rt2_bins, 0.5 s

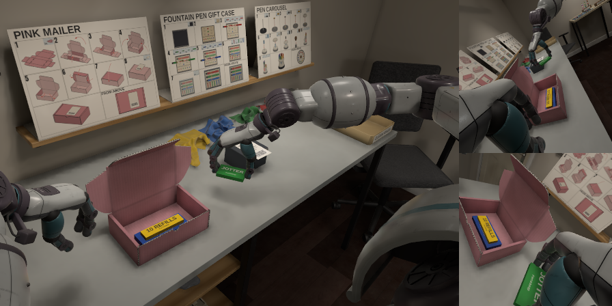R 700 -189 132, -1 -1 -100, 87 48 -1, 80, tips 21 8 153, 30 108 155, 6 108 155. L 691 304 180, 6 -16 -98, -29 94 -17, 24, tips 21 -36 153, 30 -80 154, 6 -81 154. Base. Camera 109 525 763, 55 -65 -52, -72 -69 10

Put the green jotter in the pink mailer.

0 135 198 127 128 129 201 116 128 128 128 128 128 128 128 128 128 128 128 128 128 128 128 203 128 128 128 128 128 128 128 128 128 128 128 128
